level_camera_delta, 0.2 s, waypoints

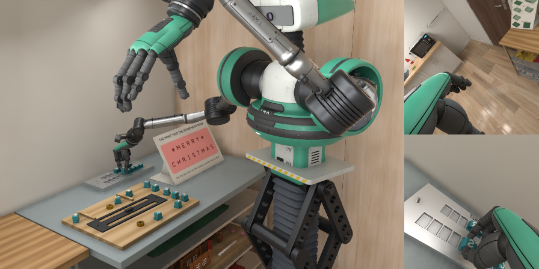R -363 674 1740, 1 100 0, -80 1 60, 5, tips 15 31 124, 16 59 125, 6 45 63, -10 43 56, -22 42 51. L -87 153 721, 0 100 0, 84 0 54, 96, tips 15 12 123, 21 -106 124, 4 -106 125, -13 -107 122, -28 -104 102. Base. Camera 728, -1 29 96, 100 3 0

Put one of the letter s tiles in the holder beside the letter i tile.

R498506504500501500495t502516495i503486495m500500500r500500500l501499501 L500500500500500500500 B500500500
